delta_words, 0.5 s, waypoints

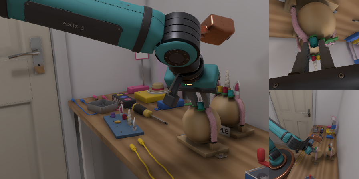R 147 217 776, 30 73 62, -89 -2 45, 19. Base. Camera 352, -1 23 97, 100 6 0

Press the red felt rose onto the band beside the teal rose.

R left 121 down 11 away 157 ccw 8 tipright 1 B500500500
